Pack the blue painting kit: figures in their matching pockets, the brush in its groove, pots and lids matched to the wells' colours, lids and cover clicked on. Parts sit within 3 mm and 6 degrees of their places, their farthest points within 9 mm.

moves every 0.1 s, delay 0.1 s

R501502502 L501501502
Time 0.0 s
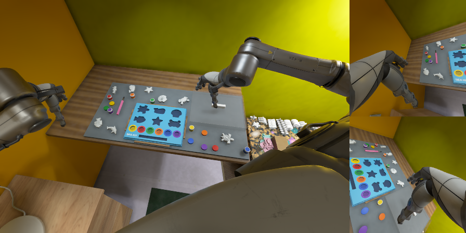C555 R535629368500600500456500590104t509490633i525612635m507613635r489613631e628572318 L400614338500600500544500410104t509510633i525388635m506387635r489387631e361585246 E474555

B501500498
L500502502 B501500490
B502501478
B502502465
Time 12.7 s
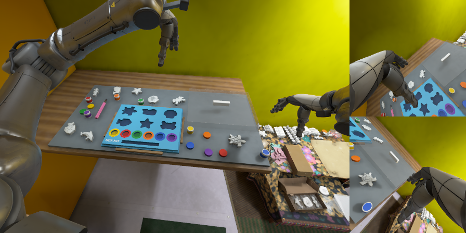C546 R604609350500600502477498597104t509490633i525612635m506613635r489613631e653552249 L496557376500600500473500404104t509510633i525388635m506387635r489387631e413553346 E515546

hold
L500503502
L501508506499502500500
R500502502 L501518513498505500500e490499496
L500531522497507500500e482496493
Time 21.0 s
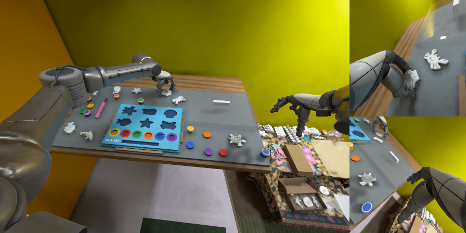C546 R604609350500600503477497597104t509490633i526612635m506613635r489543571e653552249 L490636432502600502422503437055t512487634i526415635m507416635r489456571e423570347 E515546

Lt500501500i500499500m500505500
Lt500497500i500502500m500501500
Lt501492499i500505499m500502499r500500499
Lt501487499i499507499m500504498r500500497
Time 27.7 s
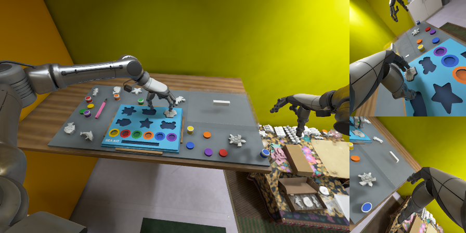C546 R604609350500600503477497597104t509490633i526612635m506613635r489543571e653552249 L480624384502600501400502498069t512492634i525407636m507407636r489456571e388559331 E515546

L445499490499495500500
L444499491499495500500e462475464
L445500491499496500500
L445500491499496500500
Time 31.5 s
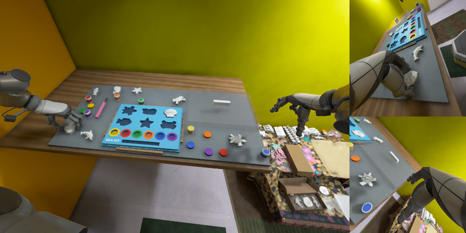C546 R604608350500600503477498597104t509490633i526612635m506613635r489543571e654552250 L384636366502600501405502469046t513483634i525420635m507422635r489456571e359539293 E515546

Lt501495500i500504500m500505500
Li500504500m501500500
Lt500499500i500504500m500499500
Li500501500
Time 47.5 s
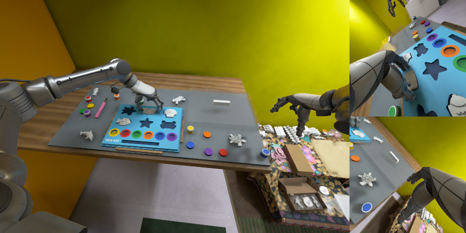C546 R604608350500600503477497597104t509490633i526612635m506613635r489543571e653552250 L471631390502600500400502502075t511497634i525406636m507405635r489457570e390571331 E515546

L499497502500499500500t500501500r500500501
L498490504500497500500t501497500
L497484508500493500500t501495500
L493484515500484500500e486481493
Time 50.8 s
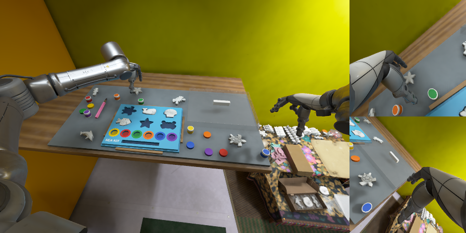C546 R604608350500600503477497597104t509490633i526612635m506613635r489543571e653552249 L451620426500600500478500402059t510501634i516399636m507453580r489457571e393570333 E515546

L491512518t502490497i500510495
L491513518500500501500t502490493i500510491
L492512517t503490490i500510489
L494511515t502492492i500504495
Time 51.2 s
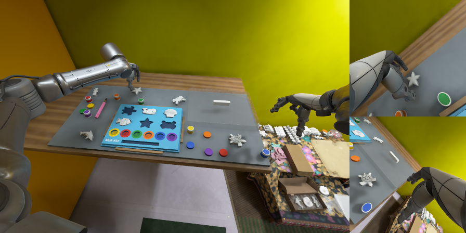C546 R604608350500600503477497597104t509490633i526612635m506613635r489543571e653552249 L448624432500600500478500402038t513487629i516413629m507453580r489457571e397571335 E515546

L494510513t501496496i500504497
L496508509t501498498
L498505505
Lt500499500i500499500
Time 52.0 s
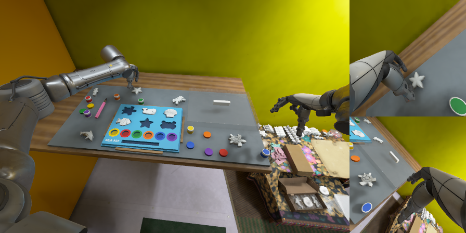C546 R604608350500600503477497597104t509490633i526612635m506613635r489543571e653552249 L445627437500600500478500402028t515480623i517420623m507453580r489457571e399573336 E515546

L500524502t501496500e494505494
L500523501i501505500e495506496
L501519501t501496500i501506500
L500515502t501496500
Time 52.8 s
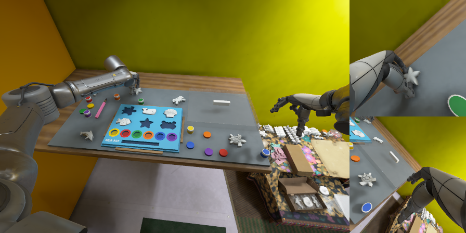C546 R604609350500600503477497597104t509490633i526612635m506613635r489543571e653552249 L445638437500600500478500402016t516473623i518429624m507453581r489457572e401578336 E515546

Lt501494498i501507497m500500496r500500497
Lt500492498i501509497r500500497
Lt501491498m500500497r500500497
L500499501t501490498i502510497m500500497r500500497
L501490500500501500500t501489498i502511496m500500497r500500497
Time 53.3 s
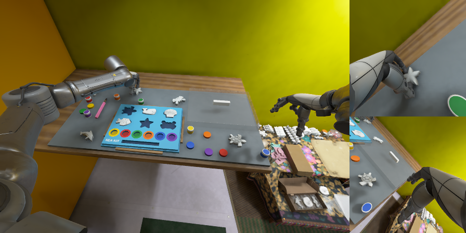C546 R604609350500600503477497597104t509490633i526612635m506613635r489543571e653552249 L445638437500600500478500402016t516473622i518429624m507453576r489457568e401577336 E515546

L504483491500504500500t501488497i502512495m500500497r500500497
L509481477500509500500t501491498i501509497m500500497r500499497
L513484464499513500500t501492498i501508497m500500497r500499497
L516488456499516499500t501491497i501510496m500500497r500499497
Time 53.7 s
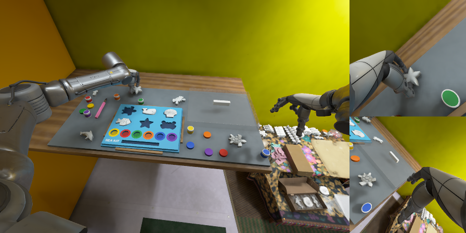C546 R604609350500600502477498597104t509490633i526612635m506613635r489543571e653552249 L448631430499600501470501405016t516473623i518429624m507453572r489456564e393573332 E515546

L517492453499517499500t501489497i502511495m500500497r500499498
L518495451499518500500t501488497i502513495m500499498r500499498e469483478
L519496450499519500500t501486496i502514494m500499498r500499499e472482479
L519498450498519499500t501485496i502515494m500499499r500499499e475482480
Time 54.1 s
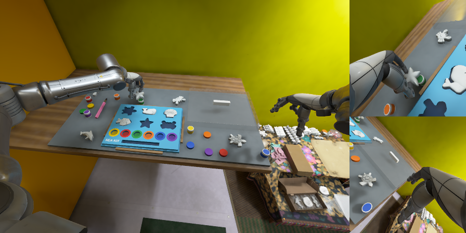C546 R604609350500600502477498597104t509490633i526612635m506613635r489543571e654552249 L455627409499600501447501415016t516473623i518429624m507452569r489455561e382568324 E515546

L518500450498518499500t501485496e478485481
L518502450498518500500t501485495i503515493e480486482
L518504452499518500500t501485495e483488484
L517506455499517500500t501485495
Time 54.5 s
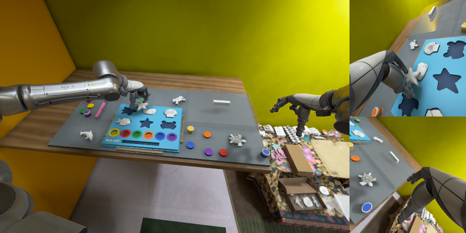C546 R604608350500600502477498597104t509490633i526612635m506613635r489543571e653552250 L462626388499600501427500431017t516473623i518429624m507452568r489454560e376564319 E515546

L514509463499514499500t501485496
L510511474498510499500t501485496
L506511486498506500500t501485496
L503506495t501487496i502513494
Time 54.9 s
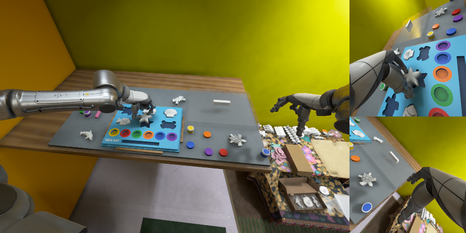C546 R604608350500600503477497597104t509490633i526612635m506613635r489543571e653552250 L467630374500600500416500445017t516473623i518429624m507452568r489454560e374565317 E515546

Lt501491498i501509497m500500499
Lt501493498i501507497
hold
hold
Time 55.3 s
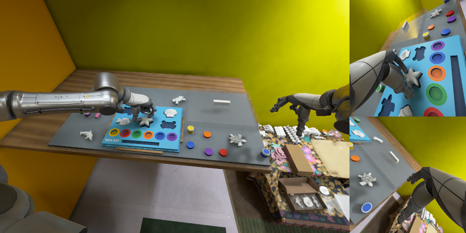C546 R604608350500600503477497597104t509490633i526612635m506613635r489543571e653552250 L468630373499600500416500446017t516473623i518429624m507452567r489454560e374565317 E515546

L500507503500499500500
L501511503500498499500
L501512502
L500510501
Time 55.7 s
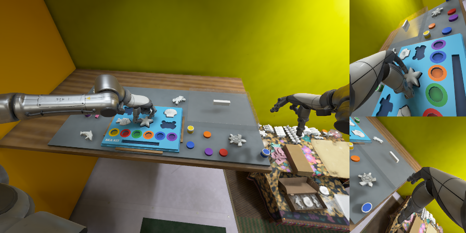C546 R604608350500600502477498597104t509490633i526612635m506613635r489543571e653552250 L468633373500600500417500445017t516473623i518429624m507452567r489454560e374567317 E515546

L499507501
L500504502
L500503502
Lt501491498m500500501
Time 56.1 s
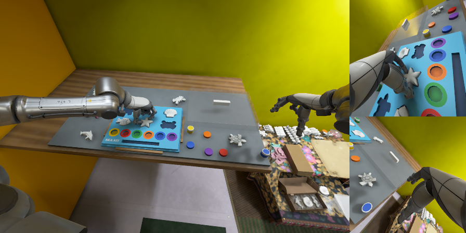C546 R604608350500600503477497597104t509490633i526612635m506613635r489543571e653552250 L468634374501600500417500445017t516474622i519430624m507452567r489454560e374568317 E515546

Lt501493498i500506498
Lt500498499i500502499m500499500
L500504502t500501500i500499500m500500499
L500503502
Lt500501500
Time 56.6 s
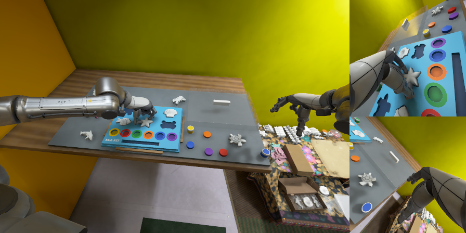C546 R604608350500600503477497597104t509490633i526612635m506613635r489543571e653552250 L468635374501600500417500445018t516475622i518430623m507451567r489454560e374568317 E515546

L500500501t500502500i500498500
L500497502500499500500t499504500i499495500
L502489504501497500500t499507500i499490500m500501504r500501503
L504483506501492500500t499504500m500502507r500502506
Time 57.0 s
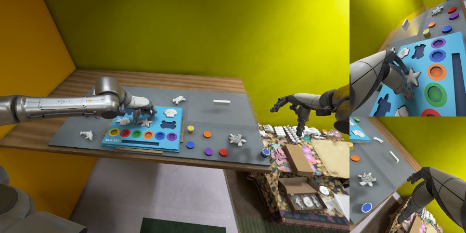C546 R604608350500600502477498597104t509490633i526612635m506613635r489543571e653552250 L468633374500600500417500444022t515477622i518426623m507452567r489454560e374567317 E515546

L510482512500482500500t500501500i499495500m500502508r500503507
L516486518500473500500m500501508r500502507
L519490522500468500500m500499506
L520491523501466500500m500499504r500500503
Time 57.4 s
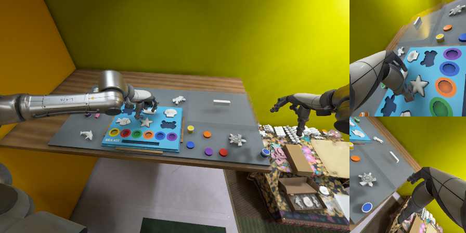C546 R604608350500600503477497597104t509490633i526612635m506613635r489543571e653552250 L473626379500600501437501423027t515480622i517420623m507454577r489457569e380573322 E515546

L520491523501465500500m500499502
L520490523501465500500e536515524
L520492523501465500500
L520492523501465501500r500500501
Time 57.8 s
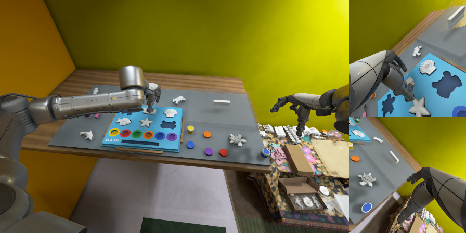C546 R604608350500600503477498597104t509490633i526612635m506613635r489543571e653552250 L480621388501600501482501402027t515479622i517420623m507453580r489457571e396582332 E515546

L520493522501465501500
L521493522501465501500
L520495522501466501500e554501521
L519496521501468501500
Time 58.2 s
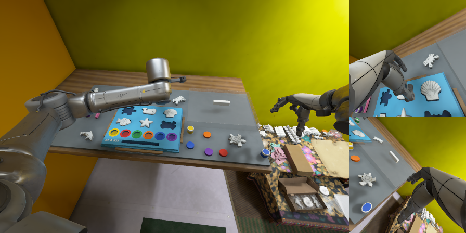C546 R604609350500600502477498597104t509490633i526612635m506613635r489543571e653552249 L489618397500600502532502405027t515479622i517420623m507453580r489457572e419585341 E515546

L516499518500473501500
L512501514500480501500e533495509
L506502509500489501500e515494505
L502502504e504495503
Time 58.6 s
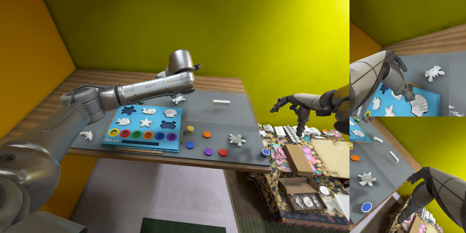C546 R604609350500600503477498597104t509490633i526612635m506613635r489543571e653552249 L494617403499600502562502422027t515479622i517420623m507453580r489457572e433584345 E515546

hold
L500502501500500500500
hold
Lt499502503i500496505m500500505
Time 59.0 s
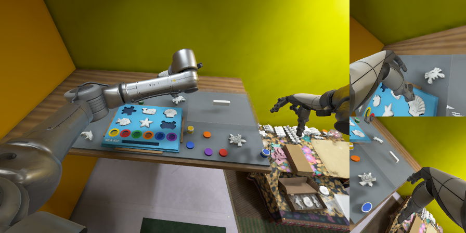C546 R604609350500600503477497597104t509490633i526612635m506613635r489543571e653552249 L494617403498600502564503423027t515479622i517420623m507453580r489457572e434583345 E515546

Lt497510509i502486511m499495524
Lt495522512i503475512m498477545
Lt495525507i506478506m498443547
Lt497520501i506485500m499441529
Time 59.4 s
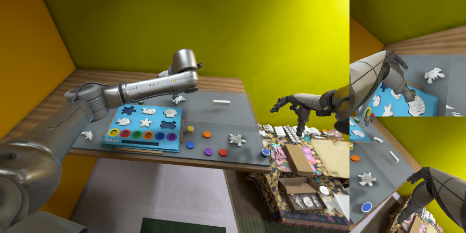C546 R604609350500600503477497597104t509490633i526612635m506613635r489543571e653552249 L494617403498600502564503423072t510499634i520394636m504430626r489457572e434583345 E515546

Li506494499m503463509
Lm502483500
hold
Lt500501500
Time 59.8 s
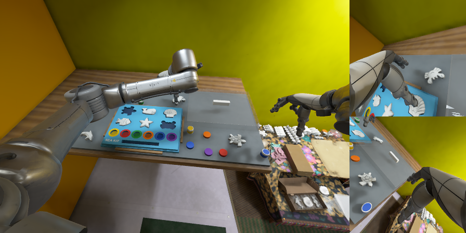C546 R604609350500600503477497597104t509490633i526612635m506613635r489543571e653552249 L494617403498600502564503423104t509510633i526388635m507388635r489457572e434583345 E515546

L500502502t500498501i500502500m500501500
L502503505t501493501i500506500m500506500
L505504508t502489501i500508500m500509500
L509507512t502488500i500509500m500511500
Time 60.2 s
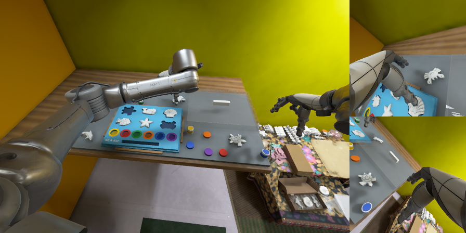C546 R604609350500600503477497597104t509490633i526612635m506613635r489543571e653552249 L495617405498600502564502423093t510503634i526394635m506393635r489457572e435583346 E515546

L511509514t502490499i500510500m500511500
L512511516t501491500i500511500m500511500
L514512517t501491500i500511500m500511500
L514513517t502490500i500511500m500511500
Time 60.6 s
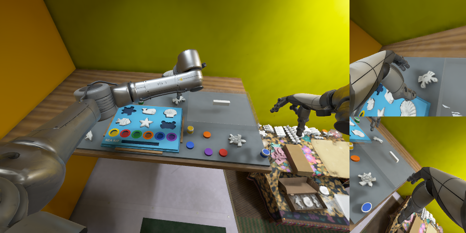C546 R604609350500600503477497597104t509490633i526612635m506613635r489543571e653552249 L501620410498600501564502423067t512491634i526408635m506407635r489457572e443583346 E515546

L513513516501500500500t502489500i500510500m500511500
L510512514t501497500i500505500m500505500
L508510511t500498500i500504500m500504500
L505508507t500501500i500501500m501500500
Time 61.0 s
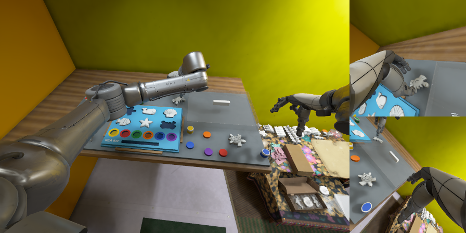C546 R603609350500600503477497597104t509490633i526612635m506613635r489543571e653552249 L505625416498600502564503423050t513483634i526417635m506416635r489457572e450583346 E515546

Lt500495500i500503500m500503500r500499498
Lt500499500i500501500m500501500r500499500
Lt500499500
Lr500500501
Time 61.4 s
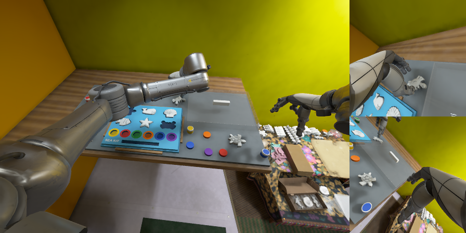C546 R604609350500600503477497597104t509490633i526612635m506613635r489543571e653552249 L506625416498600502564503423046t513481634i526419635m507418635r489456571e451583346 E515546

L500510502t501496500i500504500m500504500
L500520502
L500525502t501496500i500505500m500504500e495508497
L500522502t501496500i500504500m500504500e494506498
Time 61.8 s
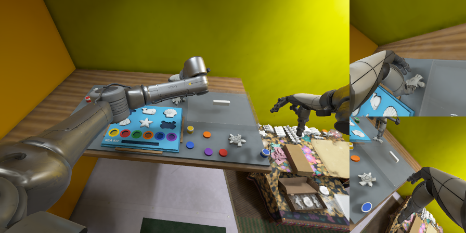C546 R604609350500600503477497597104t509490633i526612635m506613635r489543571e653552249 L506631416498600502564503423039t514477634i526423635m507422635r489456571e451585345 E515546

L499518502i500504500m500504500
L500514502t501497500i500504500m500504500
L500509502t500497500i500504500m500504500
Lt501497500i500504500m500504500
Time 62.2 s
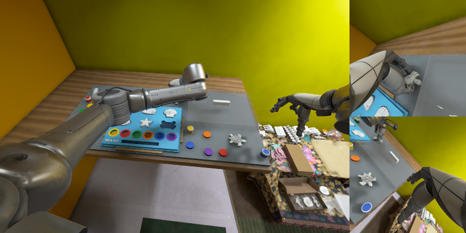C546 R604608350500600503477497597104t509490633i526612635m506613635r489543571e653552249 L506636416498600502564503423030t515474634i526428635m507427635r489456571e452587345 E515546

Lt501496500i500504500m500504500
Li500504500m500504500
Lt500499500i500505500m500505500
Lt500498500i500501500m500501500
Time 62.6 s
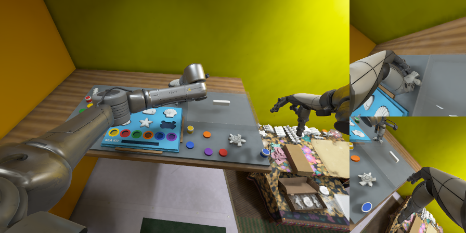C546 R604608350500600503477497597104t509490633i526612635m506613635r489543571e653552250 L506636416498600502564503423026t515473634i526432636m507431635r489456571e451587345 E515546

Lt501493499i499501499m500501499r500500499
Lt501488497i499503498m500503498r500500497
Lt501487497m500504498
L499498501500501500500t501488497i500505499m500505498r500500497
L499489500500503500500t501489498r500500497
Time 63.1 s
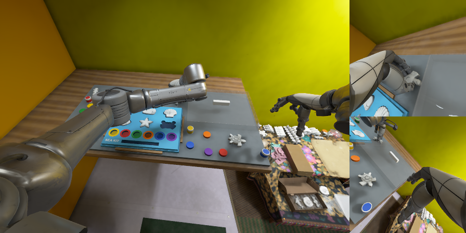C546 R603608350500600503477497597104t509490633i526612635m506613635r489543571e653552250 L506636416498600502564503423024t515471634i525432635m507431635r489456569e451587345 E515546

L498485497500512500500t500492499m500504499r500500497
L497487492500522500500t500493499i499504499r500500497
L496492488500529500500t500491498r500499497e451494499
L495494487499532500500t501490498m499505498r500499497e449492497
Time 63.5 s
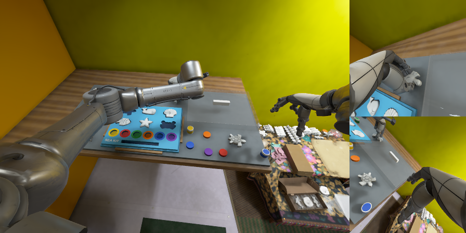C546 R603608350500600503477497597104t509490633i526612635m506613635r489543571e653552249 L505630413499600503545503411024t515472634i526432635m507431635r489456565e439585345 E515546

L495496486499534500500t501489497i499505499r500499497e449490495
L496497486499535500500t501489497r500499497e450489493
L496498486499535499500t501489497e453488492
L495498486499535499500t500489497r500499499
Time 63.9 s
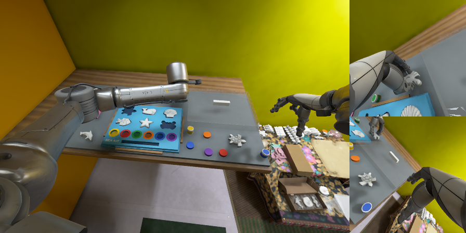C546 R604609350500600503477497597104t509490633i526612635m506613635r489543571e653552249 L503628407499600503497503400024t515471634i525432636m507431635r489454561e421581343 E515546

L495498486499535499500t500489498
L495499486499535500500t500489498
L496499486499535500500t500489498
L496499486499535499500t500489497i500505498
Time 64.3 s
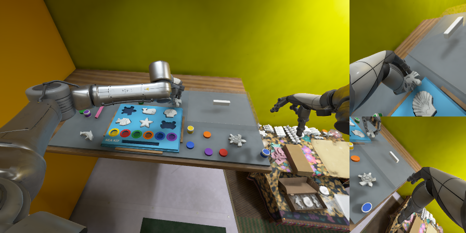C546 R604608350500600503477497597104t509490633i526612635m506613635r489543571e653552249 L502626400500600503449503414024t515471634i525432636m507431635r489454561e408576340 E515546

L496499487499534499500t500489497
L496499487499534499500t500489497e481470497
L496499487499535499500t500489498e486468499
L495499487499535500500t500489498e492476500
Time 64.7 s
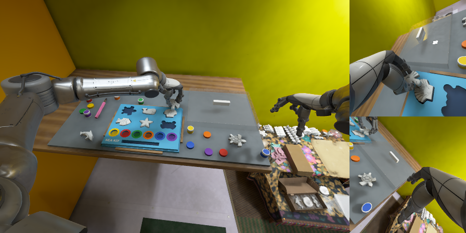C546 R604608350500600503477497597104t509490633i526612635m506613635r489543571e653552249 L500625394502600502414503449024t515471634i526432635m507431635r489454561e402566340 E515546

L495500487499535500500t500489497e497484501
L496500487499535500500t500489497
L497500486498535500500t500489497
L498500486498535500500t500489497
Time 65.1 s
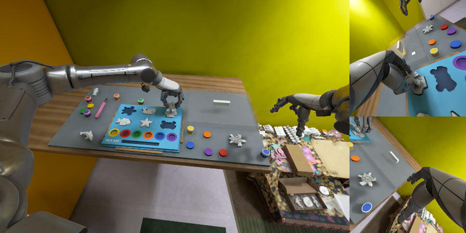C546 R604609350500600503477497597104t509490633i526612635m506613635r489543571e653552249 L498625388502600501400502497024t515471634i526432635m507431635r489454561e404563341 E515546

L497500487499535500500t500489497
L497501487499535500500t500489498
L496501487499535500500t500489498
L497501486499535501500t500489498
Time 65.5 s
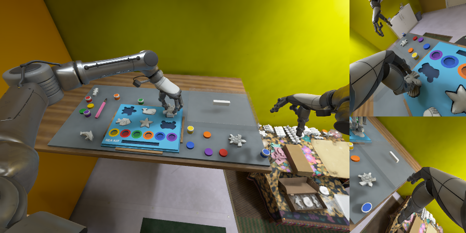C546 R604609350500600503477498597104t509490633i526612635m506613635r489543571e653552249 L496624381503600500411503546024t515471634i526432635m507431635r489454561e410566343 E515546

L497502486499535501500t500489497e516495507
L497502487499534501500t500489497
L497503487499535501500t499489497
L497504486499535501500t499489497
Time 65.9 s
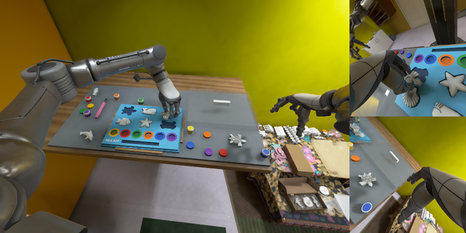C546 R604609350500600503477497597104t509490633i526612635m506613635r489543571e653552249 L495624375502600499444502583024t515471634i526432635m507431635r489454561e419566347 E515546

L497505487499533501500t499489497
L497506488499531501500t499489497
L498508490499526501500t499489498e510498503
L498509493499519501500t499489498
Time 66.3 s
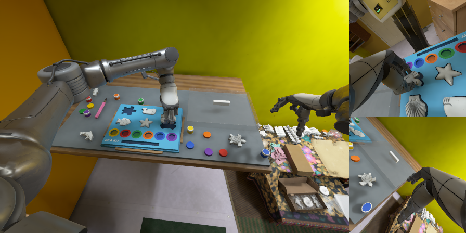C546 R604609350500600503477497597104t509490633i526612635m506613635r489543571e653552249 L493626368501600498487502599024t515471634i526432635m507431635r489454561e426567348 E515546

L499508497500511500500t499490498i500504499
L499505500500505500500t499493499i500503500m500504499
Lt499493498
Lt499492498
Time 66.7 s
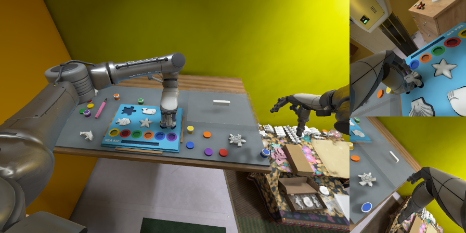C546 R604609350500600503477497597104t509490633i526612635m506613635r489543571e653552249 L492628367500600498502502600024t515472634i526432635m507431635r489454561e428567349 E515546

Lt499492498
L501505502500499500500t499492498
L501510502t499492498
L501511502500499500500t499492498
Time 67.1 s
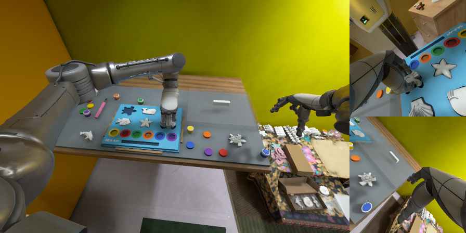C546 R604609350500600503477497597104t509490633i526612635m506613635r489543571e653552249 L493629367500600498501502600024t515472634i526432636m507431635r489454561e428568349 E515546

L501509502t499492498
Lt499492499
L500503501t499492498
Lt499491498i499504499m500505498
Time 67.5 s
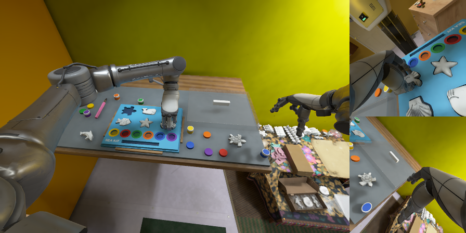C546 R604609350500600503477497597104t509490633i526612635m506613635r489543571e653552249 L493631367500600498500502600024t515472634i526432636m507431635r489454561e428569348 E515546

Lt499489498
Rt500501500i500499500m500499500 L500504502499500500500t499490498
R506503496 Lt500496499i500502499m500502499
R516505487 Lt500501500i501500500m499500500
